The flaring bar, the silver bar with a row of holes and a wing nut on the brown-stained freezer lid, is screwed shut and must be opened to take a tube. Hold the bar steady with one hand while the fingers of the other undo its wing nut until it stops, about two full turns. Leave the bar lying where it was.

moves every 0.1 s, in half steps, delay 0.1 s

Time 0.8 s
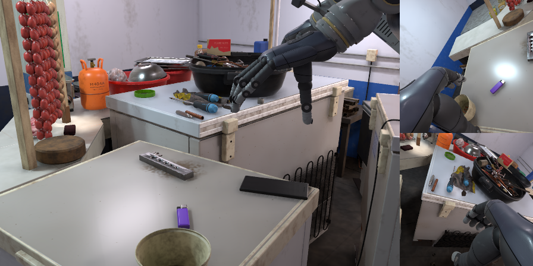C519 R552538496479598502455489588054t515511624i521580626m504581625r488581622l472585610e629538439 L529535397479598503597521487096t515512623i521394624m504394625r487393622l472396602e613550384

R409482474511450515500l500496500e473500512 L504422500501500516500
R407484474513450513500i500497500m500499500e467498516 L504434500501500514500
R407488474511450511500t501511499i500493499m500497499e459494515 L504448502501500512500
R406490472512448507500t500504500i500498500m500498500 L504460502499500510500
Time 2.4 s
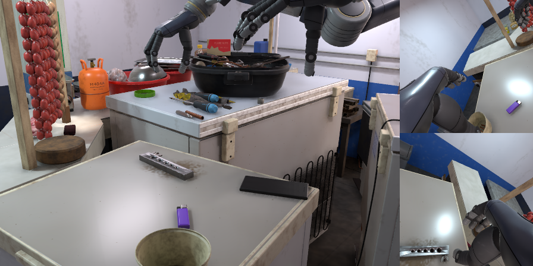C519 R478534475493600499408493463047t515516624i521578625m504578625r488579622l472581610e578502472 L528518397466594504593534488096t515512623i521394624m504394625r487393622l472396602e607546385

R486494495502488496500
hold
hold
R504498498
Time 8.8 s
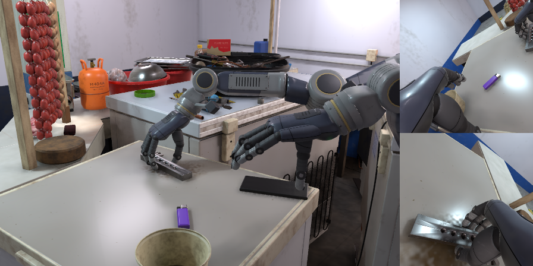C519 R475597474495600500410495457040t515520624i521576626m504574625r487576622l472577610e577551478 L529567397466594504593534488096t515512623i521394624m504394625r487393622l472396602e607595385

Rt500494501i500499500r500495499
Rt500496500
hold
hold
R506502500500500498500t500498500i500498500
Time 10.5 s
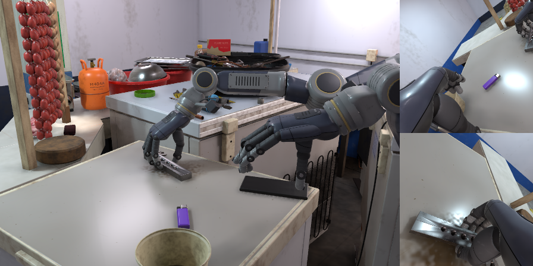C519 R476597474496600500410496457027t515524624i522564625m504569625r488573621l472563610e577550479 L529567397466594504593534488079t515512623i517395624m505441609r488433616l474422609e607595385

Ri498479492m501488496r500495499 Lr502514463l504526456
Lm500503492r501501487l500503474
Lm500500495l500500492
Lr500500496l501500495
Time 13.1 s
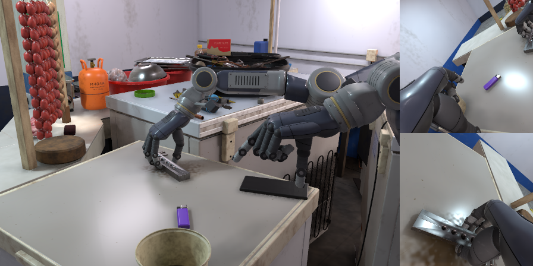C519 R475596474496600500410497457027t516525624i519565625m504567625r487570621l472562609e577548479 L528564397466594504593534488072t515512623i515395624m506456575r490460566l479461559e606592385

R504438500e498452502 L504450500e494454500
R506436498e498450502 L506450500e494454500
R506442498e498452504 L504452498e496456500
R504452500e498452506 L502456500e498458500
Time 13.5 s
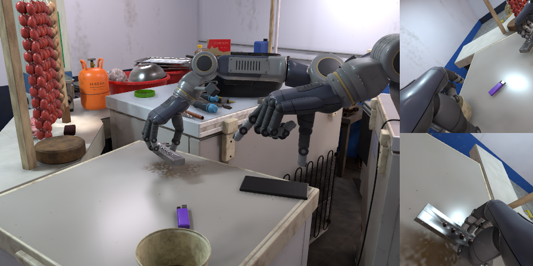C519 R475584474495600500410496457011t516535622i519558624m504563624r487568620l472562609e577539478 L529554397466594504593534488072t515512623i515395624m506456575r490460566l479461559e605583385

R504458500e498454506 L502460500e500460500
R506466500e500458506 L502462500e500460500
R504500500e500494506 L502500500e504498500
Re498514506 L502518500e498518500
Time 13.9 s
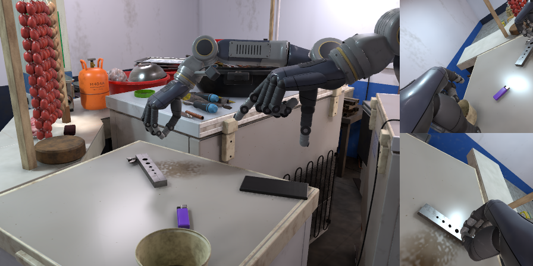C519 R475577474495600500410495457000t516547617i519555622m504557621r487568620l472562609e577532478 L529548397466594504593534488072t515512623i515395624m506456575r490460566l479461559e606577385

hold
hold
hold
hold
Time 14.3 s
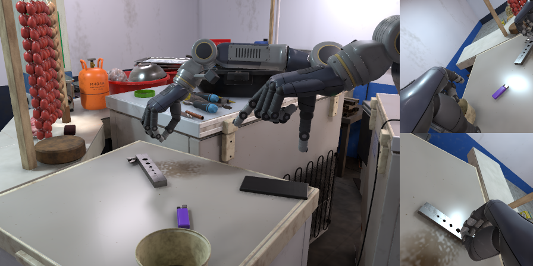C519 R475579474495600500410496457000t516547617i519555622m504557621r487568620l472562609e577534478 L529550397466594504593534488072t515512623i515395624m506456575r490460566l479461559e605578385

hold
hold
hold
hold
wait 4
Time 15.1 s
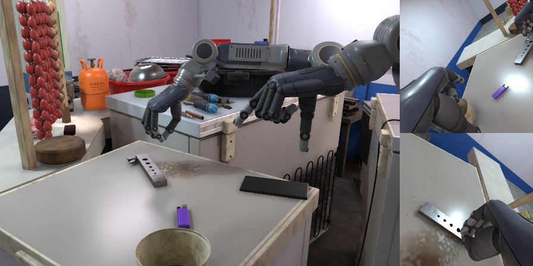C519 R475579474495600500410496457000t516547617i519555622m504557621r487568620l472562609e577534478 L529550397466594504593534488072t515512623i515395624m506456575r490460566l479461559e605579385

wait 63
R504498498t502506498i500497499m500507504r500497501l500505500
R502498498500502502500t499473507i501518503m500516504r500505501l500512500
R502496498t499468506i502522503m500523503r500513501l500520500
R502498494500502502500t499460505i501528503m500524501r500517501l499521500
R500496494500504502500t500470501i501526500m500519500r500520500l500520497
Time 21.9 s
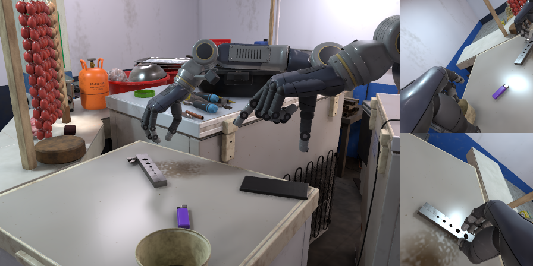C519 R475579473495600500409495458037t515523623i521573626m504576626r487576622l472579610e577534477 L529550397466594504593534488072t515512623i515395624m506456575r490460566l479461559e605579385

R500496494m500514500r500516500l501512497
R502496496502502500500t500492500i500508499l501506498
R502496496502502502500
R502496494500504502500
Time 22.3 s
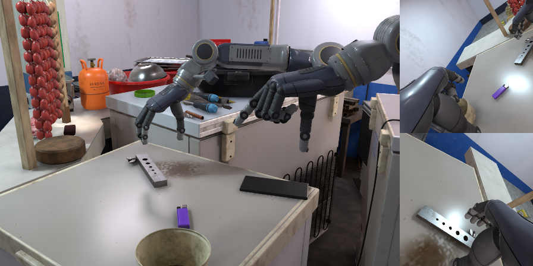C519 R474578472494600501408495460080t515499624i521594625m504594626r487594622l472594607e577534476 L529550397466594504593534488072t515512623i515395624m506456575r490460566l479461559e605579385

R500496494
R500496496500502502500
R500496498500504502500
R502498494
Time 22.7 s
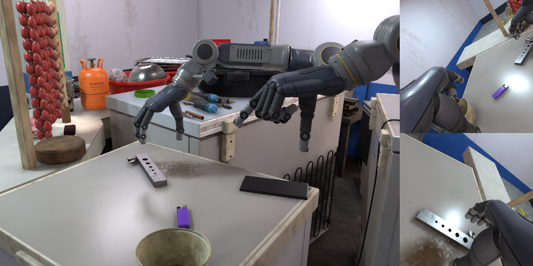C519 R473578471493600501408494462080t515499624i521594625m504594626r487595622l472594607e577534476 L529550397466594504593534488072t515512623i515395624m506456575r490460566l479461559e605579385

R502496494502502502500
R502496494502502502500
R500496496500504502500
R500496496500504502500
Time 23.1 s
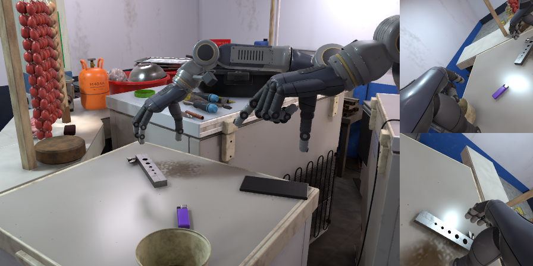C519 R473578470492600502407493464080t515499624i521594625m504594626r487595622l472594607e577535475 L529550397466594504593534488072t515512623i515395624m506456575r490460566l479461559e605579385

R500496496
R500496496500502502500
R502496496500504502500
R504498494
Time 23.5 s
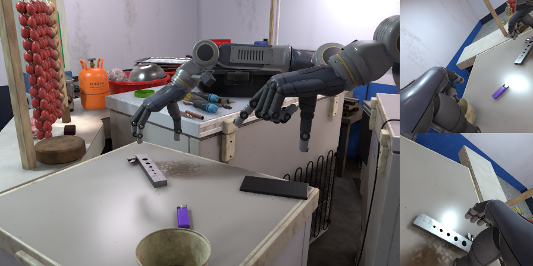C519 R472577469491600502406492466080t515499624i521594625m504594626r487595622l472594607e577535474 L529550397466594504593534488072t515512623i515395624m506456575r490460566l479461559e605579385

R502496496502502500500
hold
R502498500500502502500
hold
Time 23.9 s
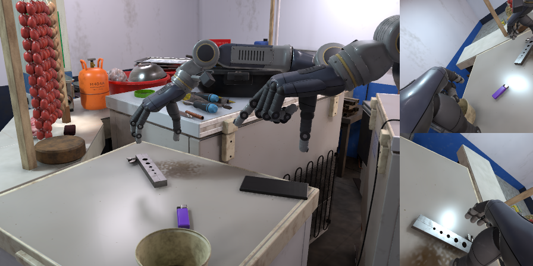C519 R471577468491600503406492468080t515499624i521594625m504594626r487595622l472594607e577534474 L529550397466594504593534488072t515512623i515395624m506456575r490460566l479461559e605579385

hold
hold
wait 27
R506500500 L502500500
R506510500e498506506 L502510500e500512500
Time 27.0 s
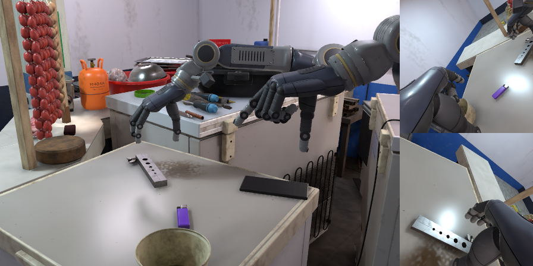C519 R471577468490599503406491468080t515499624i521594625m504594626r487595622l472594607e578535473 L529550397466594504593534488072t515512623i515395624m506456575r490460566l479461559e605579385

R504528498e498522506 L502528500e500528500
R504542500e498534506 L502542500e502542500
R504550500e497540508 L502550500e506546500
R504544500e497538508 L502546500e506544500
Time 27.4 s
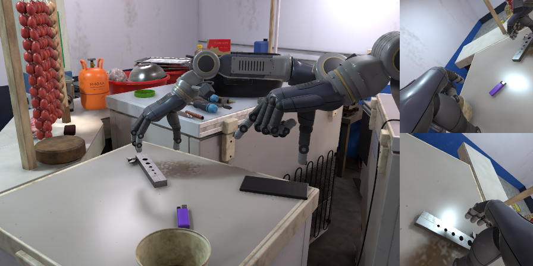C519 R471586468490599503406491468080t515499624i521594625m504594626r487595622l472594607e578542474 L529558397466594504593534488072t515512623i515395624m506456575r490460566l479461559e606587385

R504538500e498534506 L504538500e500540500
R504536502e498534504 L504536500e498538500
R506532500e498534504 L502532500e492536499
R504518500e498524504 L500518500e488524499
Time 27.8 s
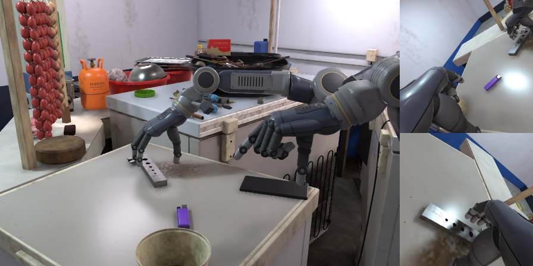C519 R471594468490599503406491468080t515499624i521594625m504594626r487595622l472594607e578551474 L529567397466594504593534488072t515512623i515395624m506456575r490460566l479461559e606595385

L502504500
R504496500
hold
hold
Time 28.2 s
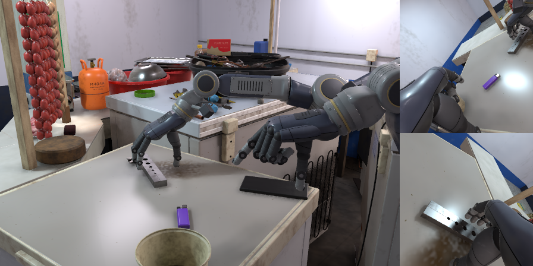C519 R471595468490599503406491468080t515499624i521594625m504594626r487595622l472594607e578552474 L529567397466594504593534488072t515512623i515395624m506456575r490460566l479461559e605596385

hold
hold
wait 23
R504502500t500508500i500492500m500493500r500493500l500492502
R504504500t500513500i500487500m500489500r500489500l500488502
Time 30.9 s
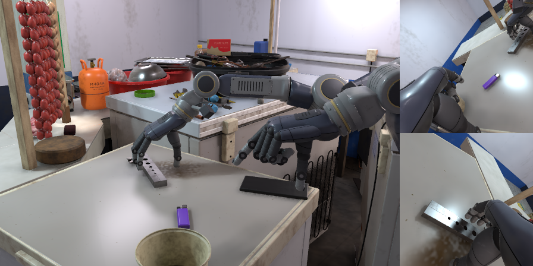C519 R471595468490599503406491468080t515499624i521594625m504594626r487595622l472594608e578552474 L529568397466594504593534488072t515512623i515395624m506456575r490460566l479461559e605596385

R506504502500498498500t500512500i500488500m500488500r500489500l500487501
R508502504500498496500t500512500i500501500m500501500r500489500
R512502505501496492500t500502500i500499500m500500499r500496500l500502499
R514502507503496490500t501507500i500495500m500498499
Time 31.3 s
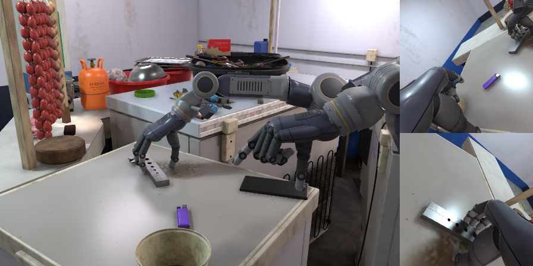C519 R471596469492600502406493467057t515514624i521585625m504587626r487583622l472579609e577550476 L529568397466594504593534488072t515512623i515395624m506456575r490460566l479461559e605596385

R515504509503496490500t501508499i500491499m500494499l500501500
R519506509501496492500t501507499i500492500r500499500l500497500
R521506509500496494500t500504499i500492500m500494500r500499500l500495500
R521502509500498496500t500504500i500492500m500495500r500499500l500495500
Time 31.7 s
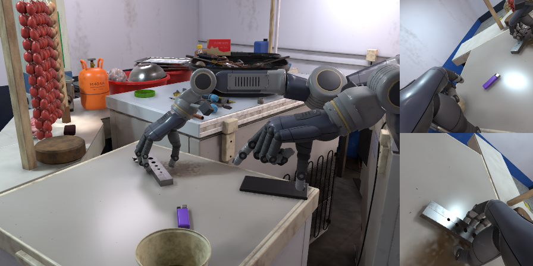C519 R474596470497600503407499464045t516521624i521580625m504582625r487583622l472580609e576550477 L529568397466594504593534488072t515512623i515395624m506456575r490460566l479461559e605596385

R519498509t500505499i500492499m500495500r500498500l500496500
R519498509t500507499i500492499m500495500l500496500
R517498509t500507499i500492499m500495500r500498500l500496500
R515498509t499493502i500501501m500498501r500494500l500502500
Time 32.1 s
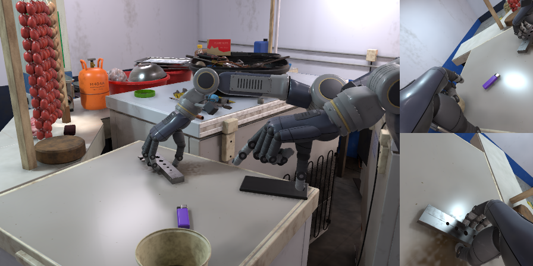C519 R477597472498600504407500463032t516527623i521573625m504576625r487581622l472574609e578554473 L529568397466594504593534488072t515512623i515395624m506456575r490460566l479461559e605596385

R514498507t499490502r500495500
R512498505t499490501i499503500m499499500
Rt500496500
Rt500499500i500500499r500497499
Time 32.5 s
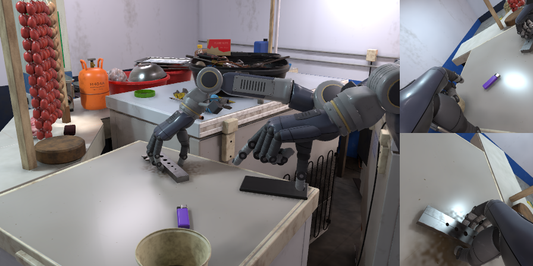C519 R479596473498600504407500463042t515518624i521575625m504576626r487577622l472577609e579556472 L529568397466594504593534488072t515512623i515395624m506456575r490460566l479461559e605596385

Ri500499500
R504498502t500501500m500498499
Rr501498500
Rm500499500
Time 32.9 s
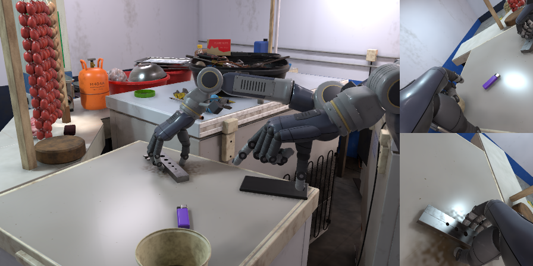C519 R479597473499600504407500463041t515518624i521575625m504575625r487576621l472577609e579556472 L529568397466594504593534488072t515512623i515395624m506456575r490460566l479461559e605596385

hold
Rr500498500
Rm501499500
hold
hold
hold
hold
hold
Rr500498499
hold
Rm499500500
hold
hold
Rr500499500
hold
hold
hold
Rr499499500
hold
hold
Rr500499500
hold
Rr501499500
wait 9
R502498502
R500498504498496500500
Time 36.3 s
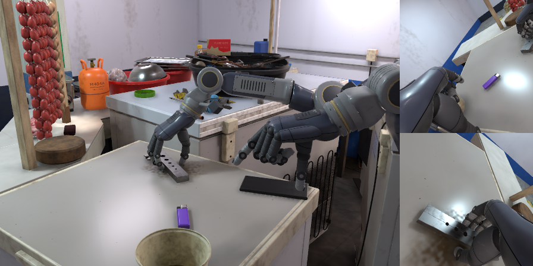C519 R479597473499600504407500463041t515519624i521574625m504575625r488575622l472577609e579556472 L529568397466594504593534488072t515512623i515395624m506456575r490460566l479461559e605596385

R498498506498494500500
R498502504
R500504502r500501500
hold
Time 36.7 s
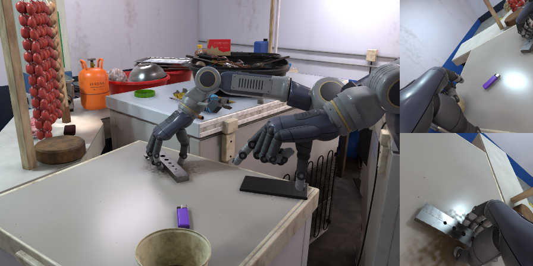C519 R478597474499600503408500461041t515519624i521574625m504575625r488575622l472577609e578554475 L529568397466594504593534488072t515512623i515395624m506456575r490460566l479461559e605596385

Ri500501500
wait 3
Ri501501500
Rt500504500i500497500m500495500r500496500l500496500
R504502498t500505500i500496500r500495500l500495500
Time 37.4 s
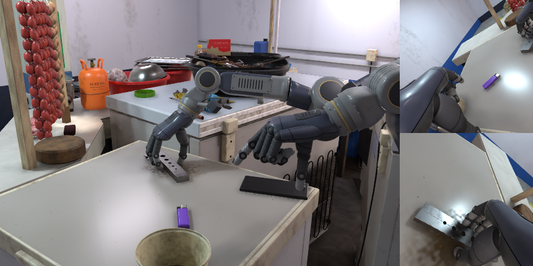C519 R478597474499600503408500461040t515519624i521574625m504574625r488575622l472576609e578554475 L529568397466594504593534488072t515512623i515395624m506456575r490460566l479461559e605596385

R504504498m500495500r500495500l500495500
Rt500505500i500496500m501500500r500498500l500495500
Ri500496501r500501500l500495500
Rt500505500r500501500l500495500
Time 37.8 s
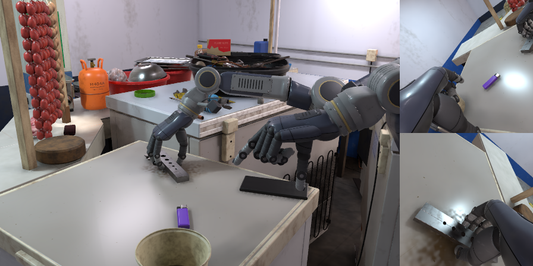C519 R478597474499600503408500461032t515523625i521570626m504571626r488572622l472569609e578554475 L529568397466594504593534488072t515512623i515395624m506456575r490460566l479461559e605596385

Rt500506500i500501500l500495500
Rt501508498i500494498m500497499r500499500l500498500
Rt502522493i500487496m500493498r500497499
Rt504533487i499479494m500490497r500495499
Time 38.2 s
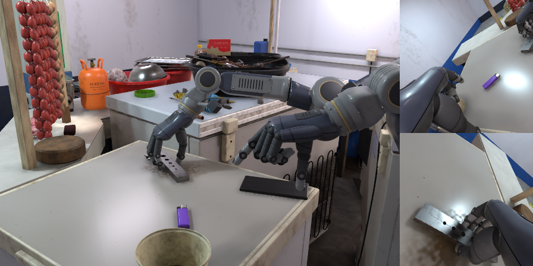C519 R478597474499600503408500461028t515527624i521569625m504570625r488571622l472565609e578554475 L529568397466594504593534488072t515512623i515395624m506456575r490460566l479461559e605596385

Rt504536485i499478493m500490497r500495499
Ri499478493m500490497
Rl500499500
Ri499478493
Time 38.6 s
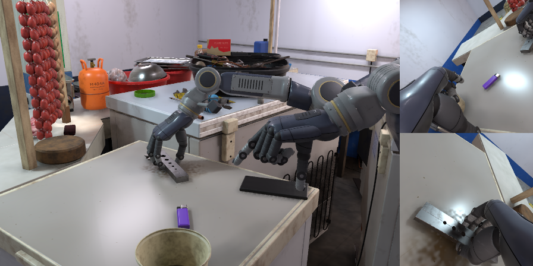C519 R478597474498600502408499461026t515528624i521568625m504569625r487570621l472565609e578555475 L529568397466594504593534488072t515512623i515395624m506456575r490460566l479461559e605596385

hold
hold
hold
hold
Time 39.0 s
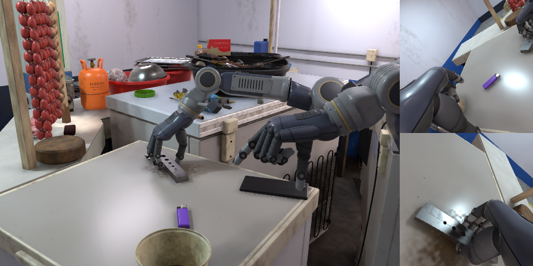C519 R478597474498600502408499461026t515528624i521568625m504569625r487570621l472564609e578555475 L529568397466594504593534488072t515512623i515395624m506456575r490460566l479461559e605596385

Rr501495499
hold
hold
Rr500496499
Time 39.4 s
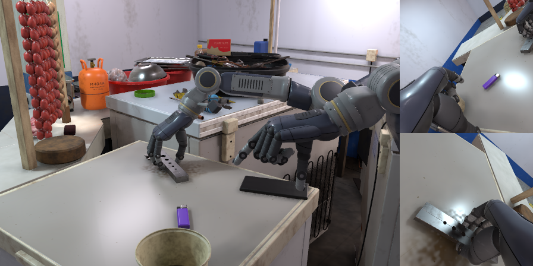C519 R478597474498600502408499461026t515528624i521568625m504569625r488570621l472564609e578555475 L529568397466594504593534488072t515512623i515395624m506456575r490460566l479461559e605596385

hold
hold
hold
hold
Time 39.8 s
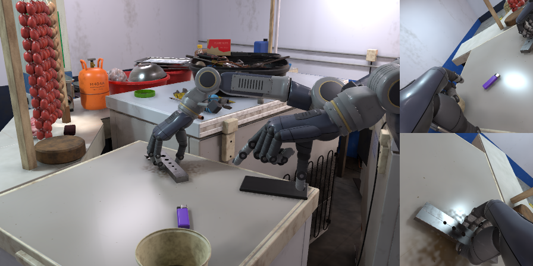C519 R478597474498600502408499461026t515528624i521568625m504569625r487570621l472564609e578555475 L529568397466594504593534488072t515512623i515395624m506456575r490460566l479461559e605596385

hold
hold
hold
hold
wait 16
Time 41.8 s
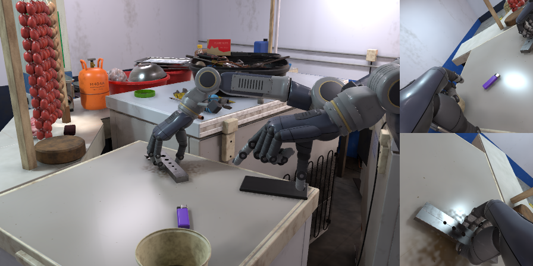C519 R478597474498600502408499461026t515528624i521568625m504569625r487570621l472564609e578555475 L529568397466594504593534488072t515512623i515395624m506456575r490460566l479461559e605596385

hold
hold
hold
hold
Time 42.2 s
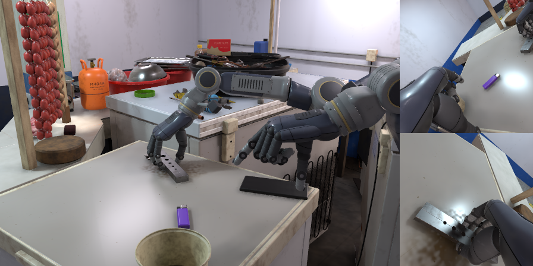C519 R478597474498600502408499461026t515528624i521568625m504569625r487570621l472564609e578555475 L529568397466594504593534488072t515512623i515395624m506456575r490460566l479461559e605596385

hold
hold
hold
hold
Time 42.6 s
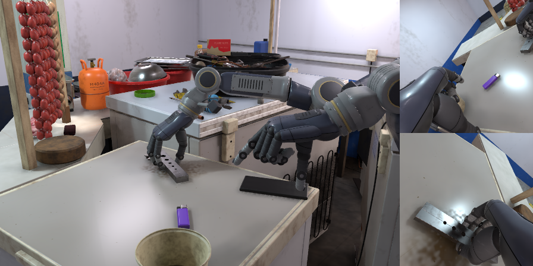C519 R478597474498600502408499461026t515528624i521568625m504569625r487570621l472564609e578555475 L529568397466594504593534488072t515512623i515395624m506456575r490460566l479461559e605596385

hold
hold
hold
hold
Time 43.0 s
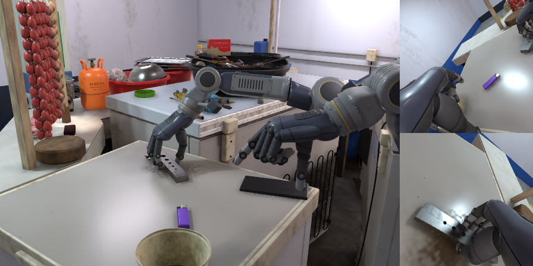C519 R478597474498600502408499461026t515528624i521568625m504569625r487570621l472564609e578555475 L529568397466594504593534488072t515512623i515395624m506456575r490460566l479461559e605596385

hold
hold
hold
hold
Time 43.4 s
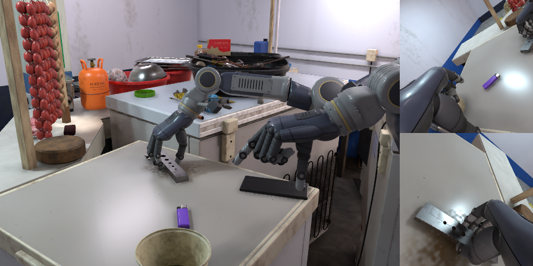C519 R478597474498600502408499461026t515528624i521568625m504569625r487570621l472564609e578555475 L529568397466594504593534488072t515512623i515395624m506456575r490460566l479461559e605596385

hold
hold
hold
hold
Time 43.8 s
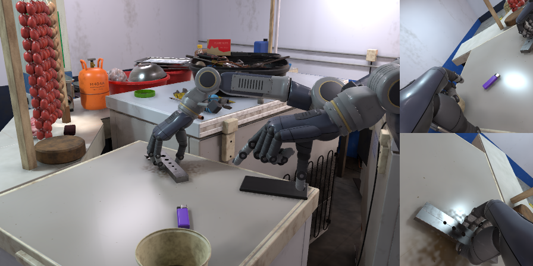C519 R478597474498600502408499461026t515528624i521568625m504569625r487570621l472564609e578555475 L529568397466594504593534488072t515512623i515395624m506456575r490460566l479461559e605596385

hold
hold
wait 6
R504500500 L502496502
R504492500e500486502 L502486502e498488500
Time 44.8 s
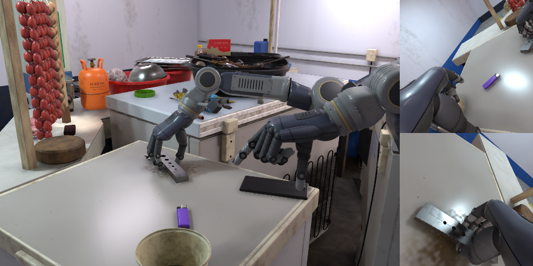C519 R478597474498600502408499461026t515528624i521568625m504569625r487570621l472564609e578555475 L529568397466594504593534488072t515512623i515395624m506456575r490460566l479461559e605596385

R504480500e500474502 L502476500e500476500
R504462500e498462504 L502464498e502464500
R504446500e498452504 L504456500e500458500
R504434498e496446504 L506446500e494452500
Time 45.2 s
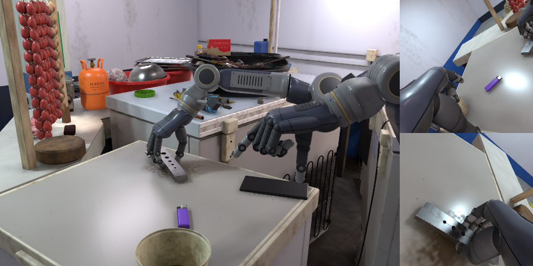C519 R478592474499600503408500461026t516528624i520569626m504569625r487570621l472564609e578548475 L529562397466594504593534488072t515512623i515395624m506456575r490460566l479461559e605589385

R504436498e496446504 L504446500e490452501
R504446500e498450504 L502454500e494456500
R504456500e498454506 L502460500e498460500
R504458500e498456506 L502462498e502462500
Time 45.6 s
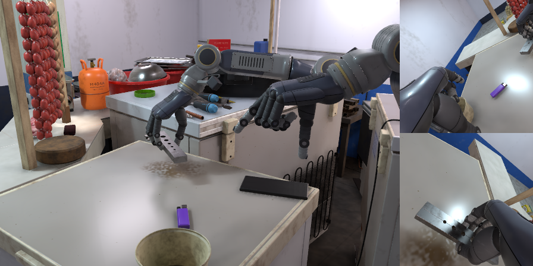C519 R478581474499600503408500461026t516528624i520569626m504569625r487570621l472564609e578538474 L529551397466594504593534488072t515512623i515395624m506456575r490460566l479461559e604579385

R504454500e498456506 L504458500e500460500
R504456500e498456506 L504460500e500460500
R506458500e498456506 L504462500e502462500
R506456500e498456506 L502460500e502460500
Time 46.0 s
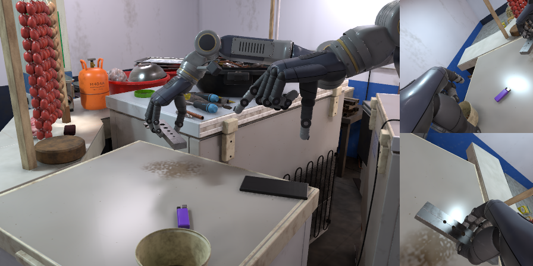C519 R478572474499600503408500461026t516528624i520569626m504569625r487570621l472564609e578530474 L529542397466594504593534488072t515512623i515395624m506456575r490460566l479461559e604571385

R504452500e498452506 L502456500e500458500
R504452500e498452506 L504456498e500458500
R504454500e498452506 L504458498e500460500
R506454500e498454506 L504458500e498458500
